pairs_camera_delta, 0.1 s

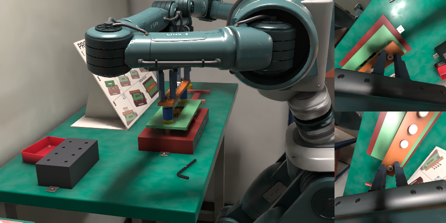R 46 -105 1251, 3 95 32, -90 16 -41, 20. L 0 -44 1077, 3 94 33, -94 14 -32, 20. Base. Camera 456, -3 -95 -32

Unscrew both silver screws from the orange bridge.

R: position x=+0 y=+0 z=+0 rotation rx=+0.5 ry=+13.4 rz=+4.3 grip=-19 | L: position x=+0 y=+1 z=+0 rotation rx=+0.5 ry=+13.3 rz=+4.6 grip=-20 | base forward=+0 left=+0 turn_left=+0.0
